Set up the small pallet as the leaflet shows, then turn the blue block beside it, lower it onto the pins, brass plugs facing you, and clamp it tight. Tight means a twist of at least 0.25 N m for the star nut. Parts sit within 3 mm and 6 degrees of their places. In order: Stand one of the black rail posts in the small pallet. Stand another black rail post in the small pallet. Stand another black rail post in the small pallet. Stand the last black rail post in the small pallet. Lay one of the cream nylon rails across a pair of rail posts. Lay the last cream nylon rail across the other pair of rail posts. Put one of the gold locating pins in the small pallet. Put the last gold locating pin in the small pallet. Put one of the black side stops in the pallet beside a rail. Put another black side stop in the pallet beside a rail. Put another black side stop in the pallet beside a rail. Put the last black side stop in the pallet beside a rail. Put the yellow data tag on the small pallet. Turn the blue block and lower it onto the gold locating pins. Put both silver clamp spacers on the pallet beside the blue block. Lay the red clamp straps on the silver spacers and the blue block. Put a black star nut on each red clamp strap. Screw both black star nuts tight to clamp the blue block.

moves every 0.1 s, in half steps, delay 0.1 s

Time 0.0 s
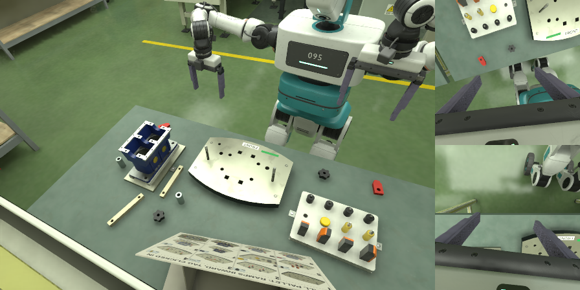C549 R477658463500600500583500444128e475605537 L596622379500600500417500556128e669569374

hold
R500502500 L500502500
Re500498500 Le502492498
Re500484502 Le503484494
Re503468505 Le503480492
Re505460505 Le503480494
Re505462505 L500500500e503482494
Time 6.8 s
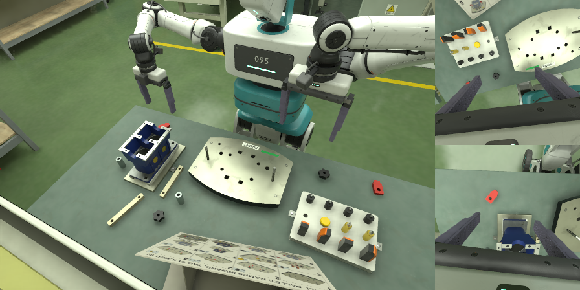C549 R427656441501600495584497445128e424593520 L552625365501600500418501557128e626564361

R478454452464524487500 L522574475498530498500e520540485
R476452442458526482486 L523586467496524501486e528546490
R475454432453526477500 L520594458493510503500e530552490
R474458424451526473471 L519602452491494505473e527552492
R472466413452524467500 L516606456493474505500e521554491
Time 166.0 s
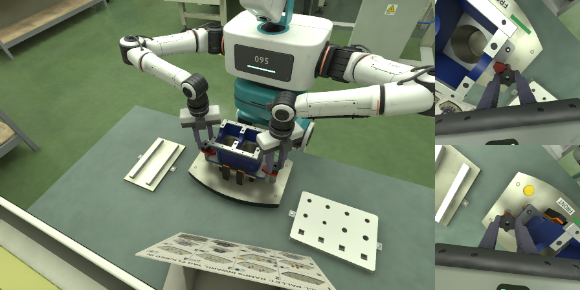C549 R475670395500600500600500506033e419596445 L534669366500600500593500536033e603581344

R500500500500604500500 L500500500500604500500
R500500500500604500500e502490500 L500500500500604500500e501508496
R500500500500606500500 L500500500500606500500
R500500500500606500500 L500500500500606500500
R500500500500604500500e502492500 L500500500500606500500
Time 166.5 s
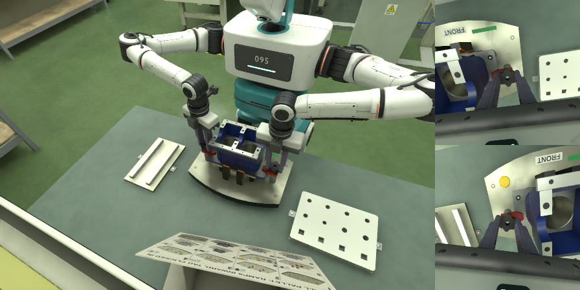C549 R475670395500600500564500423033e420593445 L534670366500600500584500446033e603584343

R500500500500604500500 L500500500500606500500e502506498
R500500500500606500500 L500500500500606500500
R500500500500606500500 L500500500500606500500
R500500500500606500500e502488502 L500500500500604500500
R500500500500606500500 L500500500500604500500e502506498
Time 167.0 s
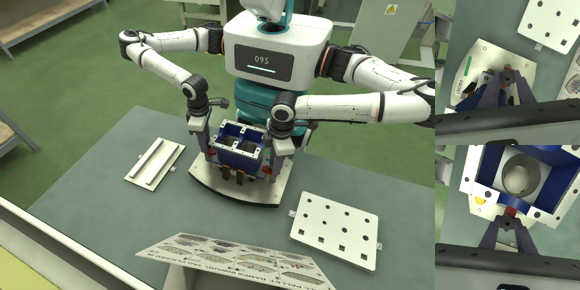C549 R475670395500600500479500402033e420591445 L534670366500600500509500400033e604587342

R500500500500606500500 L500500498500606500500
R500500500500604500500 L500500498500606500500
R500500500500604500500 L500500498500606500500e502508498
R500500500500606500500 L500500498500606500500
R500500500500606500500e504484499 L500500498500606500500e500504502
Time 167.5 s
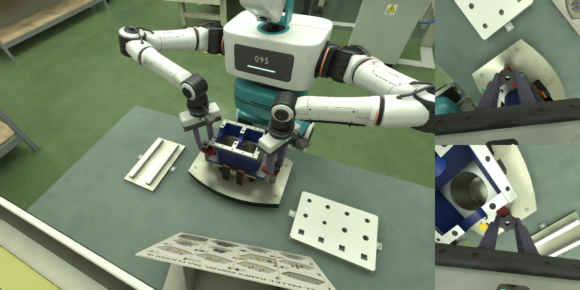C549 R475670395500600500403500474033e421588445 L534670366500600500415500447033e604590342

R500500500500606500500 L500500498500606500500
R500500500500606500500 L500500498500604500500
R500500500500604500500 L500500498500604500500e502506498
R500500500500604500500 L500500498500606500500
R500500500500606500500e506482501 L500502498500606500500
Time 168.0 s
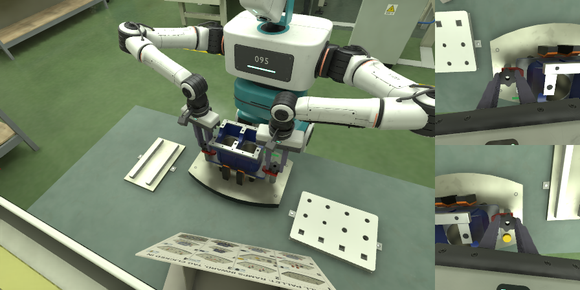C549 R475670395500600500420500561033e422585445 L534670366500600500406500534033e604592341

R500500500500606500500 L500500498500606500500
R500500500500606500500 L500500500500606500500e504504499
R500500500500606500500 L500500500500606500500
R500500500500598500513 L500500500500598500513
R500500500500560500500 L500500500500560500500
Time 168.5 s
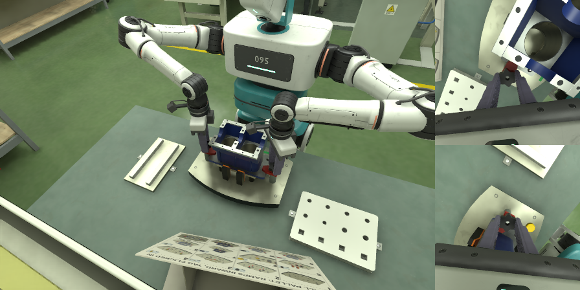C549 R475670395500600500519500598033e423581445 L534670366500600500489500599033e604594341

R500500500500520500500 L500500500500520500500
hold
L500500500500500500500
hold
R500500500500492500500 L500500500500492500500
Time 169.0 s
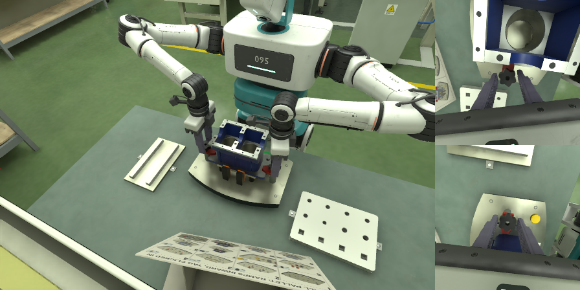C549 R475670395500600500544500590046e424580445 L534670366500600500516500599046e605595341

R500500500500456500500 L500500500500454500500e500488502
R500500500500416500500 L500500500500416500500
R500500500500398500500e498510498 L500500500500398500500
R500500500500396500500 L500500500500396500500
R500500500500394500500 L500500500500396500500
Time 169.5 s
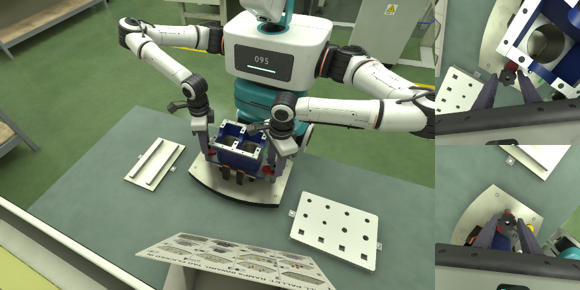C549 R475670395500600500492500600046e423582445 L534670366500600500463500593046e604593341

R500500500500394500500 L500500500500394500500e498492502
R500502500500396500500 L500500500500394500500
R500500500500396500500e498510498 L500500500500396500500
R500500500500394500500 L500500500500396500500
R500500500500394500500 L500500500500394502500e504490503
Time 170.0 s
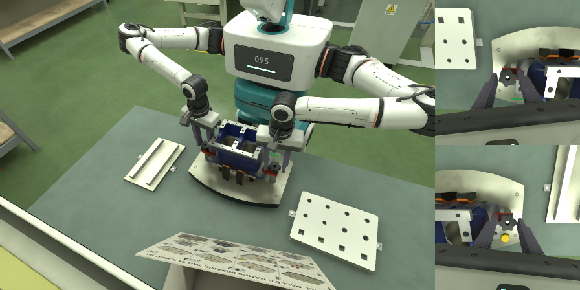C549 R475670395500600500417500556046e422586445 L534670366500600500404500529046e604591341

R500500500500394500500 L500500500500394502500
R500500500500394500500e498506500 L500500500500394500500
R500500500500396500500 L500500500500394500500
R500500500500396500500 L500500500500396500500e500490502
R500500500500394500500 L500500500500396500500
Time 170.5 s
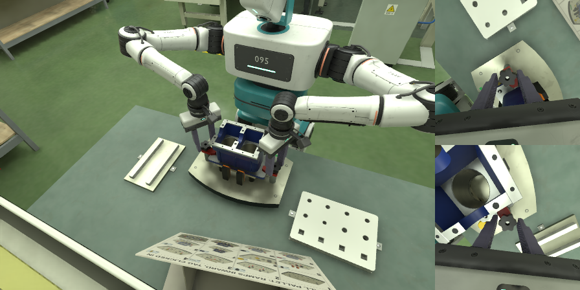C549 R475670395500600500413500450046e421588445 L534670366500600500432500427046e604589342

R500500500500394500500 L500500500500394500500
R500500500500396498500e498506502 L500500500500394500500e502488502
R500500500500396500500 L500500500500396500500
R500500500500396500500 L500500500500396500500
R500502500500394500500 L500500500500394500500e504488503
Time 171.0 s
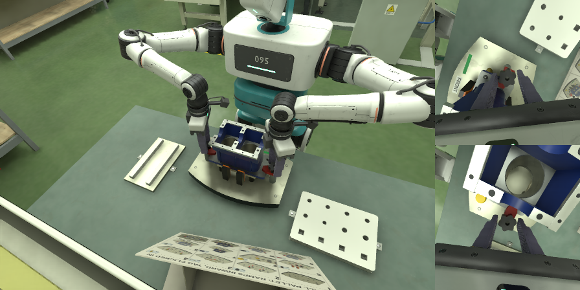C549 R475670395500600500496500400046e420591445 L534670366501600500525500403046e603586342

R500500498500394500500 L500500500500394500500
R500500500500394500500e500506498 L500500502500396500500
R500500500500396500500 L500500500500396500500
R500500500500396500500 L500500500500394500500
R500500500500394500500e500504498 L500500500500394500500e497484506
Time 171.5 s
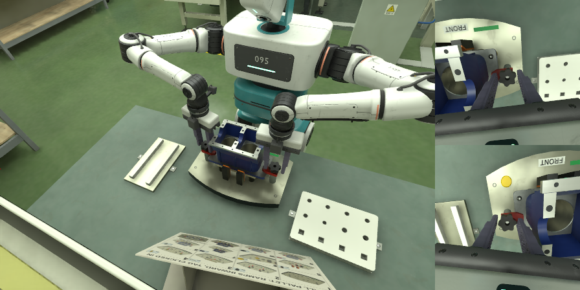C549 R475670394500600500582499443046e419594445 L534670366500600501595500469046e604584343

R500500500500402502474 L500500500500402500474
R500500500500440502500 L500500500498440500500
R500500500500480500500 L500500500500480500500
R500500500
R500500500500500500500
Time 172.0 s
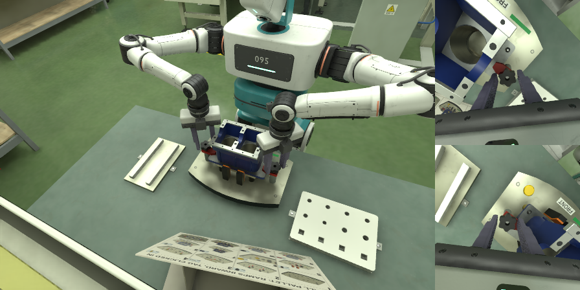C549 R475670395500600500600500506046e419595445 L534670366500600500593500536046e603581344

hold
hold
hold
R500500500500544500500 L500500500500548500500
R500500500500588500500 L500500500500594500500
R500500500500602500500e502490500 L500500500500608500500e498508498
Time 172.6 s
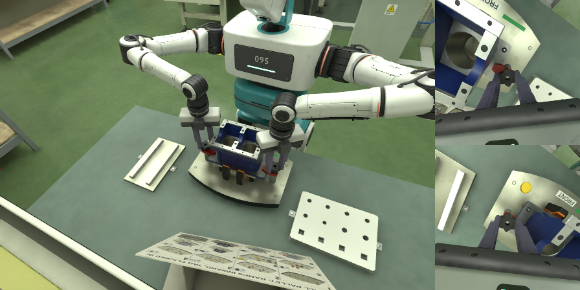C549 R475670395500600500599500484033e419595445 L534670366500600501599500511033e603582344

R500500500500604500500 L500500500500610500500
R500500500500604500500 L500500500500612500500
R500500500500602500500e502490500 L500500500500612500500
R500500500500604500500 L502500500500610500500
R500500500500604500500 L502500500500610500500e500506498
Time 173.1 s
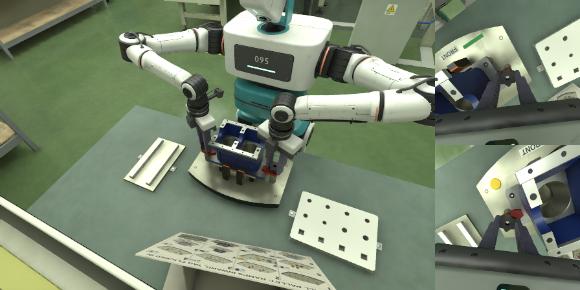C549 R475670395500600500541500409033e420593445 L534670366500600501559500419033e603586343

R500500500500604500500 L502500500500612500500
R500500500500604500500 L502500500500612500500
R500500500500604500500e502488500 L502500500500610500500e504510499
R500500500500602500500 L502500498500610500500
R500500500500602500500 L502500498500610500500e504508499
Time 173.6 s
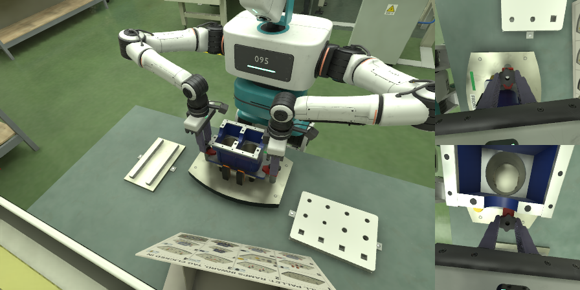C549 R475670395500600500446500416033e420590445 L534670366501600500459500409033e603588342

R500500500500604500500 L500500498500610500500
R500500500500604500500e504488501 L500500498500612500500e504504499
R500500500500604500500 L500500498500612500500
R500500500500604500500 L500500498500610500500
R500500500500604500500 L500500498500610500500e504506499
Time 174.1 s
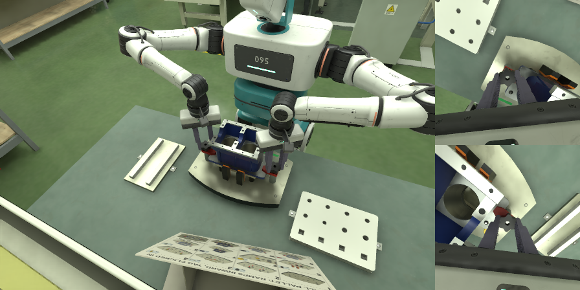C549 R475670395500600500400500499033e421588445 L534670366500600500400500492033e604590341

R500500500500604500500 L500500498500610500500
R500500500500602500500e506484499 L500500498500612500500
R500500500500602500500 L500500498500612500500
R500500500500596500513 L500500498500602500513e500504500
R500500500500560500500 L500500498500564500500
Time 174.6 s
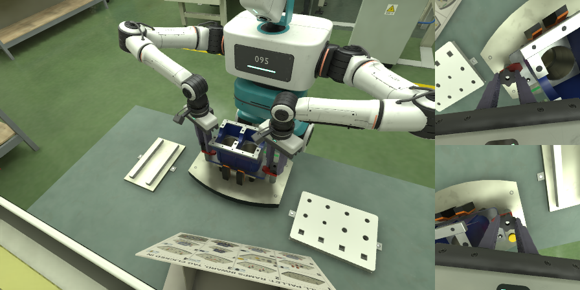C549 R475670395500600500443500582033e422585445 L534670366500600500443500582033e604593341

R500500500500522500500
hold
hold
hold
R500500500500492500500 L500500502500494500500
R500500500500460500500 L500500502500462500500
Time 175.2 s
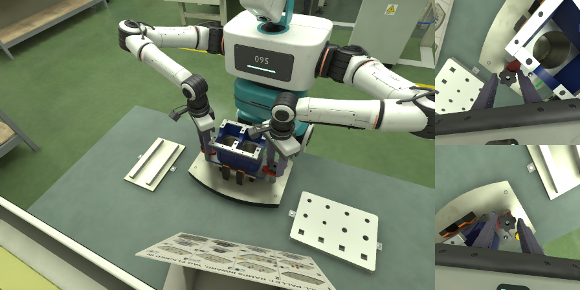C549 R475670395500600500459500591046e422584445 L534670366500600500459500591046e605593341

R500500500500428500500 L500500500500426500500
R500500500500412500500 L500500500500412500500e498492502
R500500498500408500500e498506500 L500500500500410500500
R500500500500408500500 L500500500502408500500
R500500500500416500474 L500500500502414500474
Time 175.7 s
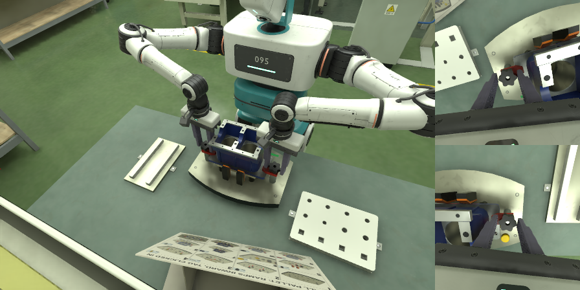C549 R475670395500600500412500548046e422586445 L534670366500600499413500549046e604592341

R500500500500448500500 L500500500500448500500
R500500500
L500500500500498500500
hold
hold
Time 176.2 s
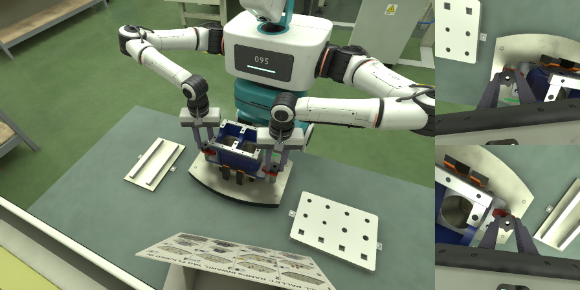C549 R475670394500600500400500509033e421587445 L534670366500600500401500510034e604592341

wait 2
R500500500500520500504 L500500500500520500504
R500500500500538500500 L500500500500540500500e500498500
R500500500500546500500 L500500500500546500500
R500500500500548500500 L500500500500546500500
R500500500500548500500e504492499 L500500500500548500500
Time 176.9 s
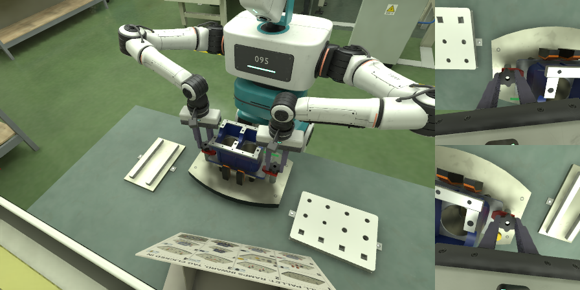C549 R475670394500600500404500527033e421587445 L534670366500600500404500528033e604591341

R500500500500548500500 L500500500500550500500
R500500500500550500500 L502500500500550500504
R500500500500548500504 L502500500500546500504
R500500500500530500504 L502500500500530500504
R500500500500512500504 L502500500500514500504
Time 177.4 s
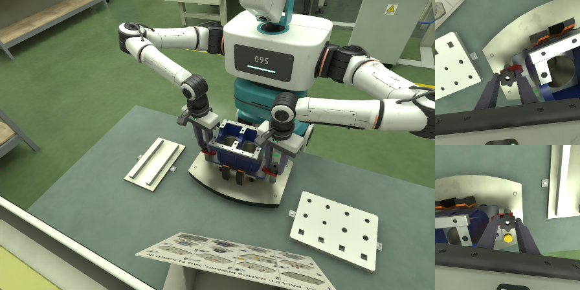C549 R475670395500600500426500567038e422585445 L534670366500600500427500568038e605593341

hold
hold
R500500500500502500512 L502500500500502498512
hold
hold
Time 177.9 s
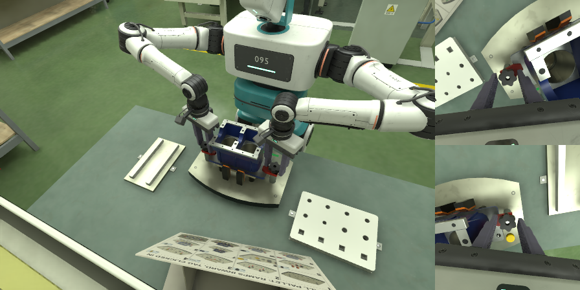C549 R475670395500600500429500571050e422585445 L534670366500600500431500572050e605593341

hold
R500490500 L498490500
R500474500 L498474500e501478504
R500450500 L500450500
R498428502 L502428498500498500500
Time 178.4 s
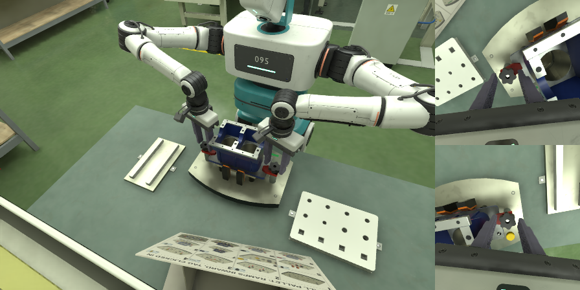C549 R475666395500600500430500571050e422584446 L534666366500600500431500572050e604591341

R489416507500494500500e502462529 L511416493500492500500
R476414515500484500500 L524414485500484500500
R465422521500476500500 L537424479500476500500
R456438526500470500500 L546438474500470500500
R456454526502470500500 L544454474500470500500
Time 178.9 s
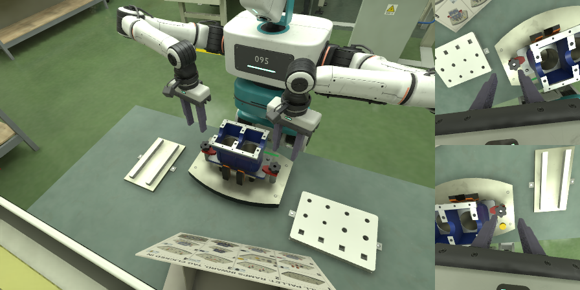C549 R469644398501600499421501561050e421577455 L540644362499600500421500562050e612583345

R465466521502476502500 L535466479500476498500
R478480513502484502500 L522478485500484498500
R491492505
R498498502
hold
